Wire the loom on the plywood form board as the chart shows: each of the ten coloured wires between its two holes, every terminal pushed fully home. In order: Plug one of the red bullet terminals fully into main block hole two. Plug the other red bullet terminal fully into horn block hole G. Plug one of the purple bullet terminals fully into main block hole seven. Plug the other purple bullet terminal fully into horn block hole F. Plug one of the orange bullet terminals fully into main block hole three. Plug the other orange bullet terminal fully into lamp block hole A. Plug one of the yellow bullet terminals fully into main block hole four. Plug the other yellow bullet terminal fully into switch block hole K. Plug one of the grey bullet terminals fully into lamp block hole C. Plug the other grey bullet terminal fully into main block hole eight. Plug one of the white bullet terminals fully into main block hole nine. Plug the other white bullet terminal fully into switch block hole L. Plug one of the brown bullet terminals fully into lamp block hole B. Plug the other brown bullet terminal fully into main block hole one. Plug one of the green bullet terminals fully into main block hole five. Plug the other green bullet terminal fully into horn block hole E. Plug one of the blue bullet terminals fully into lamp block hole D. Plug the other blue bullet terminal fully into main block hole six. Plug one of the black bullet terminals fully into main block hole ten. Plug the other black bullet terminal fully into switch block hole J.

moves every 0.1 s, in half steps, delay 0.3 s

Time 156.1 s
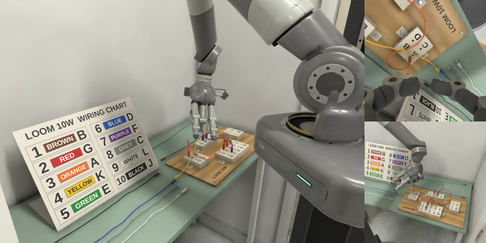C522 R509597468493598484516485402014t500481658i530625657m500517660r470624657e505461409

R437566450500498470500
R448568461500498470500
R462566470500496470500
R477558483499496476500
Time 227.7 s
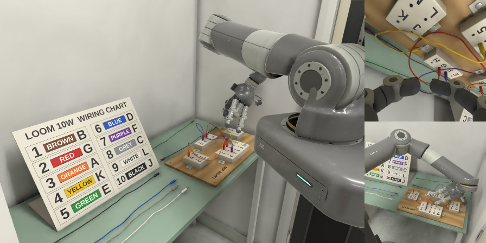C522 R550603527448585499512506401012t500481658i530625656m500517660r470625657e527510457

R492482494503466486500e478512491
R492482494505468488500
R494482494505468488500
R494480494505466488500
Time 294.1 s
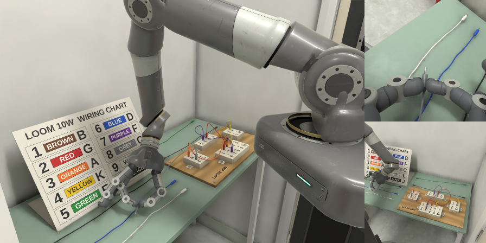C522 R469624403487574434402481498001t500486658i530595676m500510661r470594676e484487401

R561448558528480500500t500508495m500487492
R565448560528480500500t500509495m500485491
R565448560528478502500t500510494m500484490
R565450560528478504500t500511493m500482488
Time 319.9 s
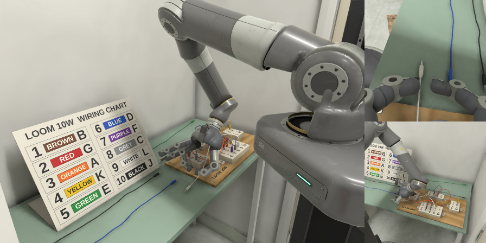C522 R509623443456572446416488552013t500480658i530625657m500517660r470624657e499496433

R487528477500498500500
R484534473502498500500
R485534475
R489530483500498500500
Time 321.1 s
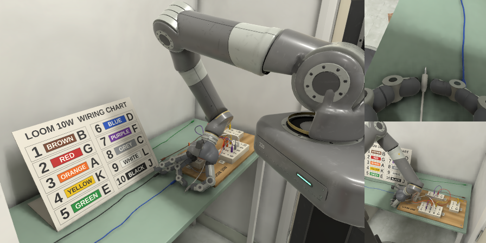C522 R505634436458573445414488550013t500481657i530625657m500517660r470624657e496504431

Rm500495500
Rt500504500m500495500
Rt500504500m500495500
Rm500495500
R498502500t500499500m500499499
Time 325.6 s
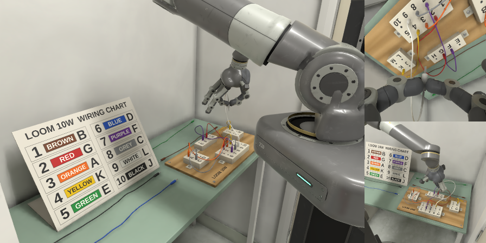C522 R552583511490594533403497477001t500486658i530595676m500510661r470595676e496482421

R537574554532480508500e548556577
R528582540531480510500e548558571
R516584527529480512500e550560565
R509576513529480512500e555556559
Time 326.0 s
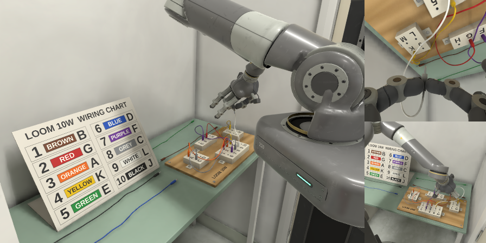C522 R561596526479584550407499463001t500486658i530595676m500510661r470595676e506492437

R504560504527482512500e553546549
R502532500518488509500
R500512498
R498502498502500502500t500509495m500484490
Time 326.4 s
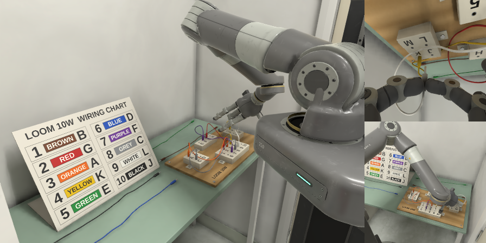C522 R563611530465570562414501449001t500486658i530595676m500510661r470595676e517504450

Rt500506496i500499500m500489493r500499501
Rt500505497m500491494
Rr500499500
Ri500501500
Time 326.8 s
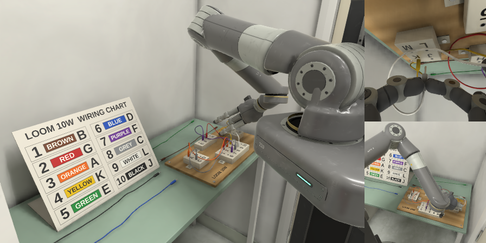C522 R563612530462568563415501448001t500486658i530594676m500510661r470595676e519505452

Rr500501499
hold
R500510498500500498500
R498522498
R498528498502500498500
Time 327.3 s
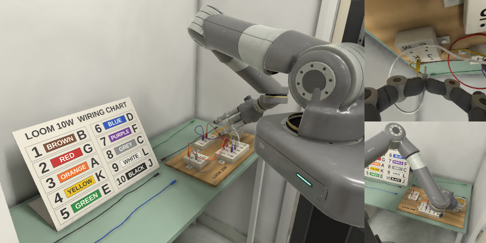C522 R563612530462568563415501448001t500486658i530595676m500510661r470594676e519505452

R500526498
R500520498
R500514500m500490494
R500508500t500507496m500488493
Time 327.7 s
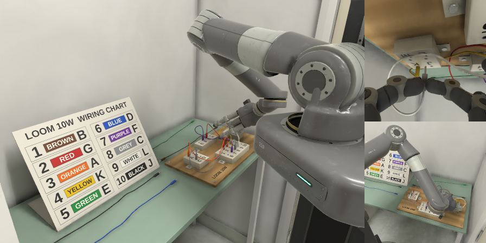C522 R563618530463568564415502448001t500486658i530595676m500510661r470594676e519509452

R498506500t500508496m500486492
R498506500t500509495m500485491
Rt500510494m500483489
Rt500511493m500481488
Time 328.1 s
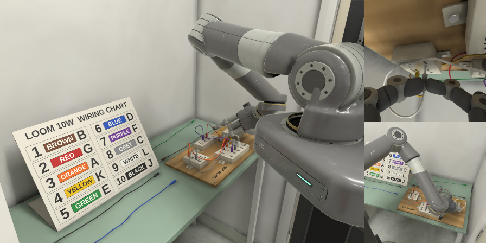C522 R563620530463568564415502448001t500486658i530595676m500510661r470594676e519510453

hold
hold
R500504500t500517489i500503499m500473480r500503499
Rt500523483i500502499m500464470
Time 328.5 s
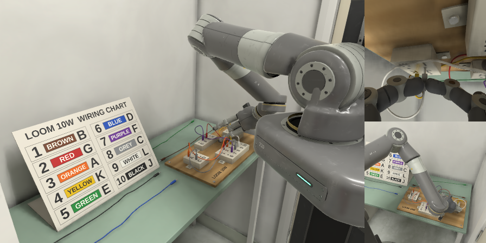C522 R563620530463568564415502448001t500486658i530595676m500510661r470594676e519511453

R500506500t500524483i500501499m500464469r500501500
R500508500t500524482i500499500m500463468
R500508500i500499500r500498501
R500510500t500524482
hold
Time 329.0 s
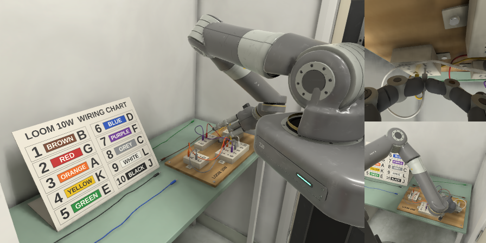C522 R563621530463568564415502448001t500486658i530596676m500510661r470596676e519511453

R500510500
R500510500
R500510500
R500512500
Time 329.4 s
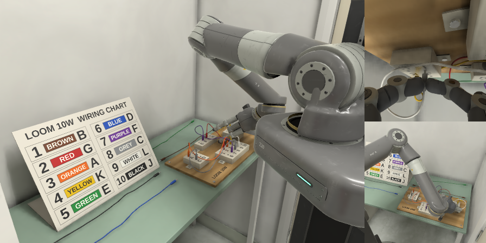C522 R563622530463568564415502448001t500486658i530595676m500510661r470595676e520512453

R500514500
R500514500
R500516500
R500518500
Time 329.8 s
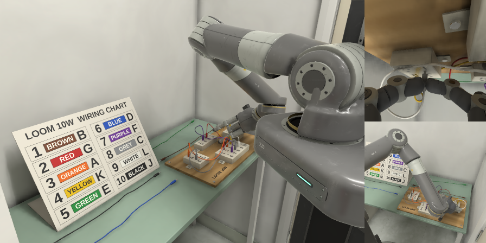C522 R563622530463567564415503448001t500486658i530595676m500510661r470595676e520512453

R500518500
R500518500
hold
hold
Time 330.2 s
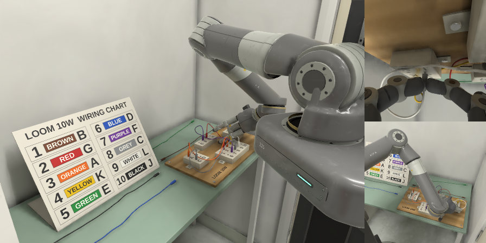C522 R563622530463567564415503448001t500486658i530595676m500511661r470595676e520513454

hold
hold
R500506500m500463468
R500502500t500518487i500507497m500471477r500507496
R500500500t500505495i500517491m500490491r500517491
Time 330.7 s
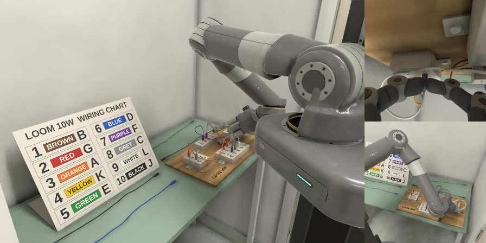C522 R563623530463567564415502448001t500486658i530595676m500510661r470595676e520513454

R502496498t500496499i500524485m500505498r500522486
R512470497500496500500t500494500i500521485m500507499r500520486
R524436493498490498500t500494500i500519484m500509500r500514489e510464501
R523412485492480498500t500496500i500515487m500505501r500509493
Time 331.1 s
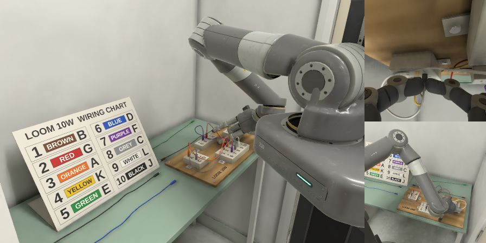C522 R563623530463568563415502448002t500485658i530610668m500510660r470610669e520513454

R511402481488470497500t500499500i500511490r500505496
R496402474486466497500i500504497
R478406467486466495500i500496504e497442480
R452416463488464493500i500494506
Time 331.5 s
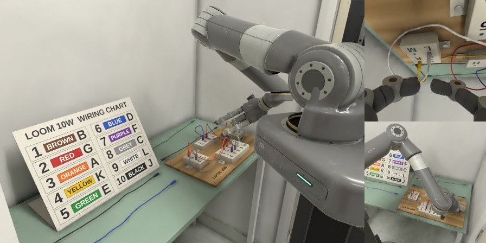C522 R566606527456571555423501437014t500480658i530630651m500518660r470624657e523501453

R434428460488464493500
R422444457488464493500
R414456457488464493500
R406468457488464491500e449482451
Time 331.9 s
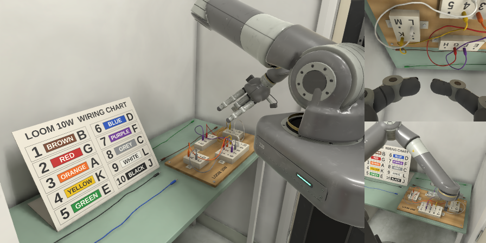C522 R557588518448578536441498419014t500481658i530626656m500518660r470625657e519489447

R404478458490464491500e445494451
R400490458490464491500
R402498458491466489500
R404506460493466490500
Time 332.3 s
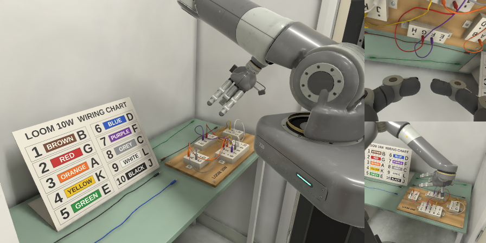C522 R538580508447583515465495407014t500481658i530625656m500518660r470625657e508485436

R402514460493464490500e452518455
R404524462493464490500e452528457
R406532465495464488500
R410540465497466488500
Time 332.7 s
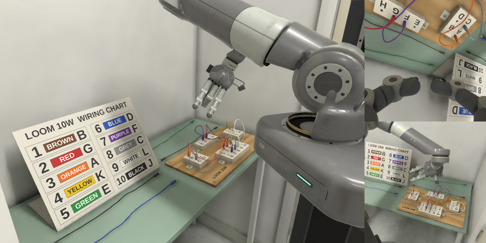C522 R517581499453588497490491401014t500481658i530625656m500518660r470625657e497486425

R414550467497466490500
R420560469497464488500
R425568474499466488500e467564476
R435578476499466488500e469572476
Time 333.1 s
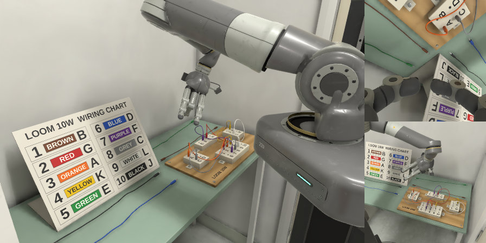C522 R497590490464592482515487402014t500481658i530625656m500518660r470625657e488493416

R449586481501464488500
R467584488503464488500
R478576493503468488500
R488560495502474492500
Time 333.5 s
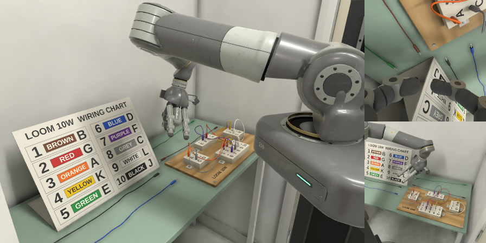C522 R483607485480594474540483410014t500481658i530625656m500518660r470625657e482508412

R496548498502482494500
R498526500502490498500
hold
R500498500
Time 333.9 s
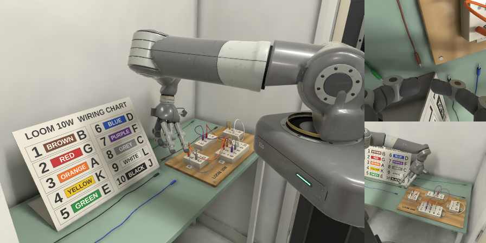C522 R481621484492596472556481420014t500481658i530625656m500518660r470625657e481520411

hold
hold
hold
R500508500
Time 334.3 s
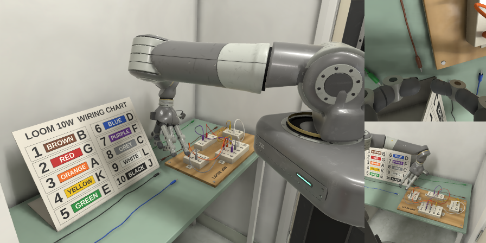C522 R480622484492596472558482421014t500481658i530625656m500518660r470625657e481521411

R502520500500502498500
R502534502
R502542502e504536508
R500538502
R500530500500500500500
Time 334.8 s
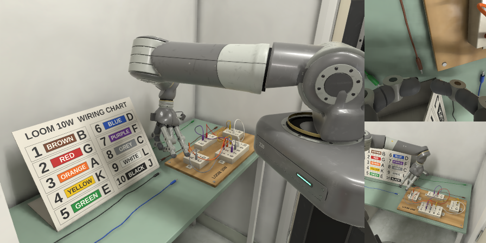C522 R481625484493596472557481420014t500481658i530625656m500518660r470625657e481524412

R500520500
R502514500
R500508500
R500504500
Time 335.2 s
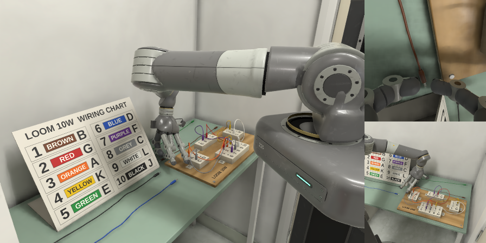C522 R481633484493596472557481420014t500481658i530625656m500518660r470625657e482529413

hold
hold
Rt500504501m500495500
hold
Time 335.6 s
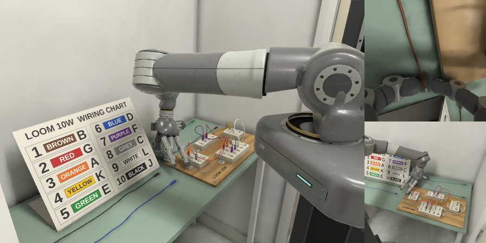C522 R481635484493596472557481420013t500481657i530625656m500518660r470625657e482530413

Rm500495500
Rt500504500m500495500
Rm500495500
Rt500503500m500498500
Rt500500499i500499501m500497498
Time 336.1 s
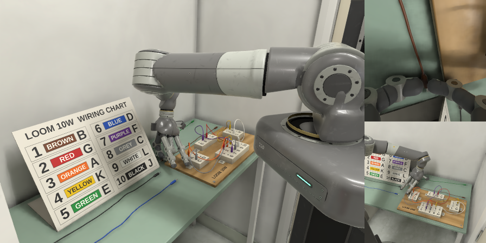C522 R481635484493596472557481420004t500485658i530625656m500512660r470625657e482530413

Rt500503497i500495504m500492495r500495505
Rt500506496i500493506m500487492r500493506
Rt500507495i500493506m500486491r500493506
R500498500t500508495i500492506m500485491r500492506
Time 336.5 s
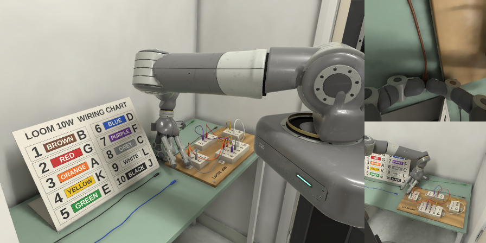C522 R481635484493596472557481420002t500486657i530624658m500511660r470624657e482530413

R500496500i500492506r500492506
R498488502t500506497i500492506m500489494r500492506
R498480502t500504498i500492505m500493496r500492505
R494476506i500492505r500492505
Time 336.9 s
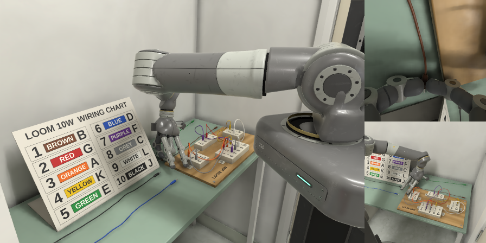C522 R481634484493596472557481420002t500486658i530614665m500511660r470615665e482530413

R489476513500502500500i500492505r500492505
R483482521500506500500i500492505r500492504
R476492527500508500500
R474502527500508500500
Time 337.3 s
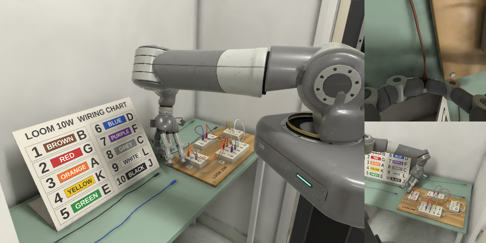C522 R479630486493596472556481420002t500486658i530605671m500511660r470605671e482527413

R479510523500508500500i500499500r500495502
R485512513
R494512506
R498508502i500498501r500498501
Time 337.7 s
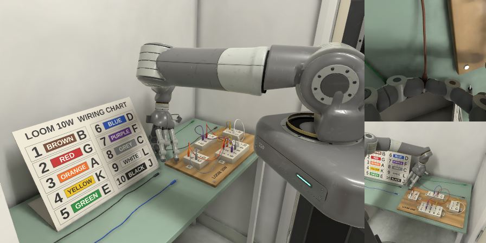C522 R474630491491596472551480417002t500486658i530599675m500511660r470598675e485527419

hold
Ri500497501
hold
hold
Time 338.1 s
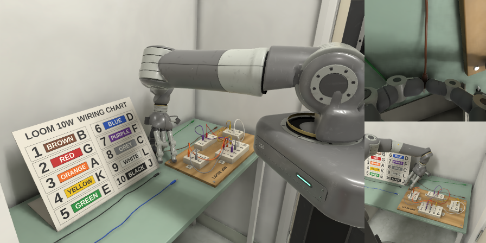C522 R473631492491596472551481416002t500486658i530598675m500511660r470595676e486528420

R500504500t500503498i500499500m500495497
R502506500i500501499m500495498r500503499
R502508500500502500500t500502499i500504498m500496498r500506497
R500508500i500506497r500507497
R500506498r500505497
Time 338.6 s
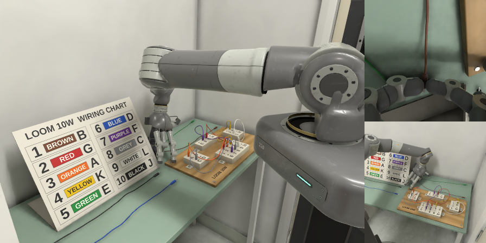C522 R473632492491596472551481416002t500486658i530596675m500511660r470595676e486529420

Rt500503499m500495498
Ri500501500r500502499
Ri500501500m500496498r500502499
Rt500502499i500501500m500497498
